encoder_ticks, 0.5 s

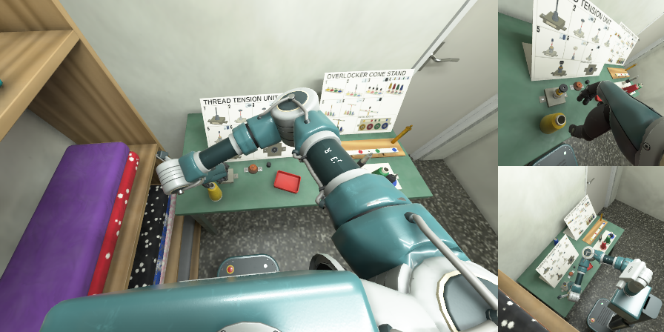R joints 77 -2 -113 98 -123 104 -27, 415 94 163, 0 0 -100, 68 -73 0, 52, tips 15 13 125, 24 80 126, 6 80 125, -10 40 66, -22 40 59. Torso joints 833. Base. Head -5 60. Camera 120 -5 757, 49 -4 -87, -9 -100 0
2929,2023,766,3158,646,3226,1739,52,15,13,125,24,80,126,6,80,125,-10,40,66,-22,40,59,833,0,0,2048,1991,2732

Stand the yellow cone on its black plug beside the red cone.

2860,1996,792,3093,579,3239,1695,53,14,14,125,24,80,126,6,80,125,-10,40,66,-21,40,58,833,0,0,2048,1992,2731
